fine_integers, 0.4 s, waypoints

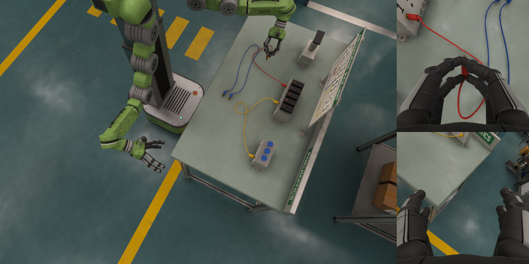R 342 -589 131, 81 24 -53, 50 -75 43, 126, tips 18 -74 147, 18 74 147, -18 74 147, -18 -74 147. L 587 238 88, 8 -63 -77, -99 -13 0, 0, tips 18 2 146, 18 -6 149, -18 -4 146, -18 14 146. Base. Camera 648 -762 1361, -15 28 -95, 89 46 -1
34229,-58923,13118,24363,10550,14548,12610,1842,-7384,14667,1842,7365,14673,-1842,7365,14673,-1842,-7365,14673,58691,23786,8775,19547,-17171,6936,0,1843,212,14639,1842,-615,14858,-1842,-389,14602,-1842,1376,14639,0,0,0

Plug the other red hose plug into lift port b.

34219,-58924,13115,24373,10545,14550,12610,1842,-7381,14669,1842,7362,14675,-1842,7362,14675,-1842,-7362,14675,60927,27185,9523,23832,-12605,8399,0,1842,-3478,11679,1842,4678,9794,-1842,4275,10316,-1842,-3611,10633,-11,2,1
